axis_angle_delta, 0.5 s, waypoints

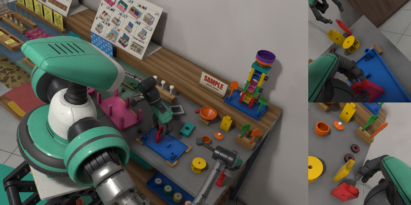R 528 -319 107, -1 -1 -100, 93 36 -1, 51, tips 15 13 124, 24 77 125, 6 81 125, -10 40 66, -21 39 60. L 430 -23 75, 4 -2 -100, -32 95 -3, 17, tips 15 -32 125, 24 -64 125, 6 -63 126, -10 -42 56, -22 -42 51. Base. Camera -131 -755 1079, 42 61 -67, 87 -49 10

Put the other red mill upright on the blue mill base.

right position: 0.0 0.0 -0.4; rotation: 0.72 0.69 0.03 0.4; gripper: 2.9; thumb: 0.0 1.2 0.0; index: 0.0 -0.9 0.0; middle: 0.0 -1.3 0.0; little: 0.0 0.0 0.0
left position: 0.1 1.9 7.2; rotation: 0.61 0.35 0.71 0.7; gripper: 1.9; thumb: 0.0 0.2 0.0; index: 0.0 0.0 0.0; middle: 0.0 -0.2 0.0; ring: 0.0 0.1 0.7; little: 0.0 0.1 0.6
base: 0.0 0.0 0.0
